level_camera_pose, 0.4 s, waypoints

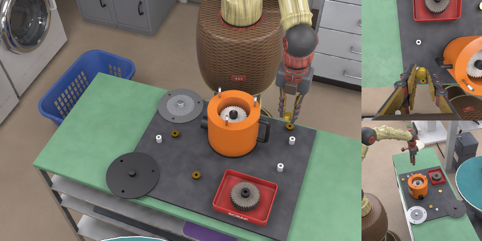R 251 1037 851, 1 100 -1, -92 1 38, 21. Base. Camera 2124, -5 78 63, 100 7 0
R563759463501600499408501538021 B500500500

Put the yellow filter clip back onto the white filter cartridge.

R540748474501600500408501538000
